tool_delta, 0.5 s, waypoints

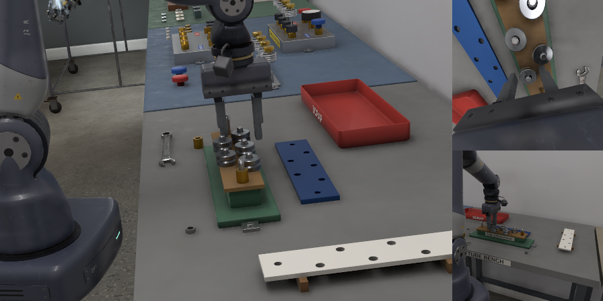R -11 393 1182, 1 100 0, -100 1 -10, 46. Base. Camera 454, -3 34 94, 100 9 0

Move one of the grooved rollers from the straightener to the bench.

R499501500500500500455
